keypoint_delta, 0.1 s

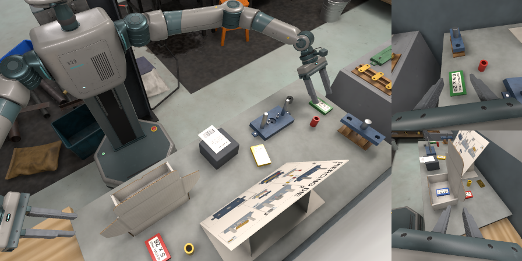R -387 692 171, 66 74 10, 15 0 -99, 36. L 522 843 750, 40 73 -55, -81 0 -59, 82. Base. Camera 905, -4 82 57, 100 5 0

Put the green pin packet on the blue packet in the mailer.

R500500500 L508532490500500501500500501 B500500500
